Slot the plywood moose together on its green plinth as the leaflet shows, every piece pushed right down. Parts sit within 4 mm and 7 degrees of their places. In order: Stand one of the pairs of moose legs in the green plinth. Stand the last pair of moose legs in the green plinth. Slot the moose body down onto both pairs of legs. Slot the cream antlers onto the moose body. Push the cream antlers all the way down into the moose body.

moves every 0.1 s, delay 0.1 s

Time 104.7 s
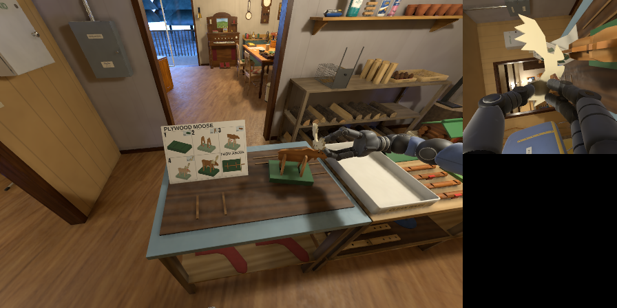C541 R602605389401507513505598481020t500479677i515522679m485521679e694559259 E509541

R514513503500500503500
R504508502
hold
Rt500522490i500482493m500483493
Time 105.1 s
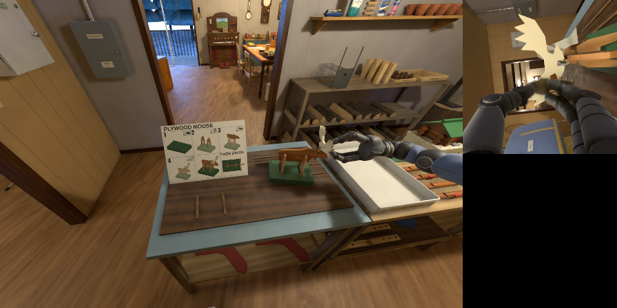C541 R611610391401501513499598481020t500479677i515522679m485521679e693565260 E509541

Rt500519492i500485494m500485494
hold
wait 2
R497498500
hold
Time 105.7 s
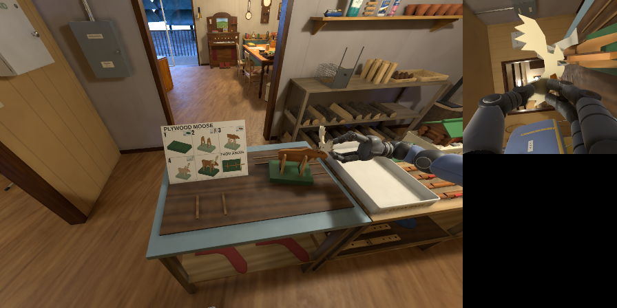C541 R610610392401501513498598481020t500479677i515523679m485521679e693565261 E509541

hold
hold
R500500501
R501503503500500498500
R500504502
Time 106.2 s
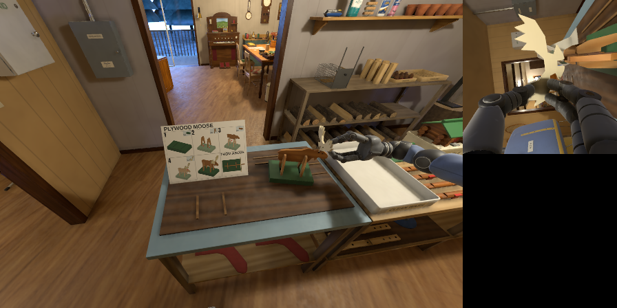C541 R610610392401501513498598481020t500479677i515523679m485521679e693566261 E509541

R500503501
R499502500
hold
hold
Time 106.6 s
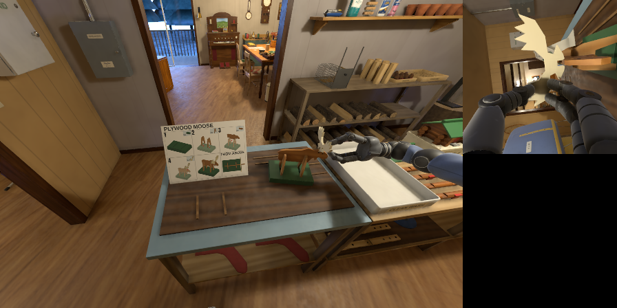C541 R611612393401502513500598481020t500479677i515523679m485521679e692565263 E509541

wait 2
R499501499
R499503499
R499504499
R499503499500501499500
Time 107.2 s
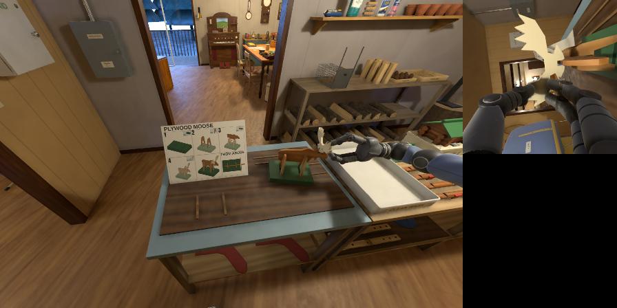C541 R611613393401503513500598481020t500479677i515523679m485521679e692566263 E509541

R499501498
R499500498t500522491i500483494m500483494
Rt500524489i500481493m500481493
Rt500527488i500479492m500480492
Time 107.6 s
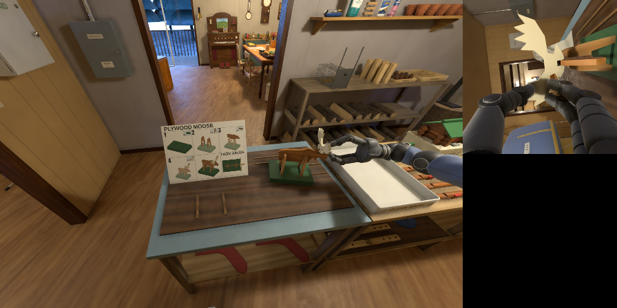C541 R611614393401503514500598482020t500479677i515522679m485520679e693566263 E509541

Rt500526488
R498499499500500500500t500519491i500485494m500486494
Rt500505497i500496498m500497498
R498498499500501499500t500494499i500503499m500505499
R499498499t500493500i500505500m500507500
